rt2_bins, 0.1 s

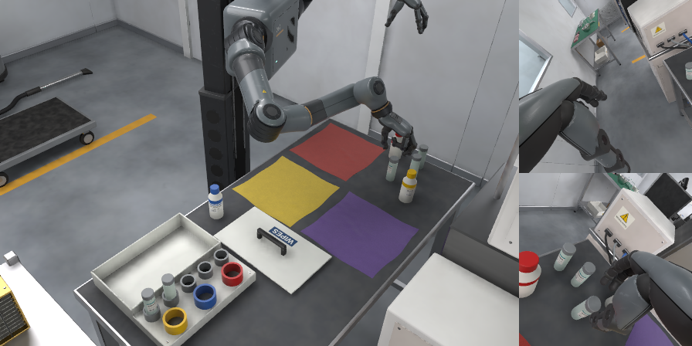R 574 -143 126, 1 0 -100, 100 0 1, 47, tips 17 15 123, 26 79 125, 6 79 125, -13 40 67. L 478 267 360, -1 -1 -100, -100 0 1, 96, tips 17 13 122, 29 -106 123, 6 -107 125, -18 -107 121. Base. Camera 700 -1469 1039, -32 71 -63, 91 41 0

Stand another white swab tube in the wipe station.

0 129 128 125 128 128 128 129 128 128 128 128 128 128 128 128 128 128 128 128 128 128 128 128 128 128 0 128 128 128 128 128 128 128 128 128 128 128 128 128 128 128
